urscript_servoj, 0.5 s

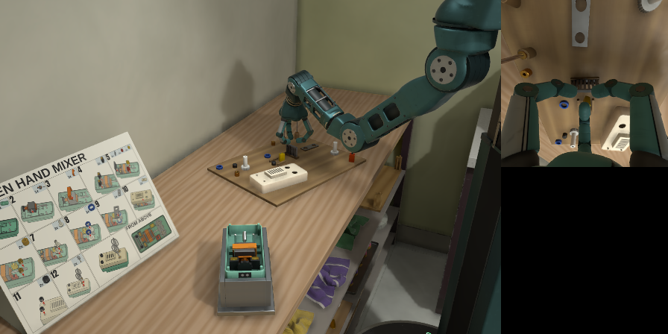R joints 51 40 79 -17 -82 -156, 405 -451 63, 0 0 -100, -20 98 0, 25, tips 0 -21 137, 18 10 136, -18 10 137. Torso joints 627. Base. Camera 511 1020 702, 2 -89 -45, -100 -2 -1
servoj([0.8878, 0.6905, 1.3738, -0.3039, -1.4297, -2.7166])
rq_move(212)
set_thumb([0.000, -0.021, 0.137])
set_index([0.018, 0.010, 0.136])
set_middle([-0.018, 0.010, 0.137])
set_torso([0.627])
set_base([0.000, 0.000, 0.0000])

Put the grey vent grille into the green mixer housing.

servoj([0.8853, 0.6657, 1.3311, -0.3160, -1.3698, -2.6837])
set_base([0.000, 0.000, 0.0001])
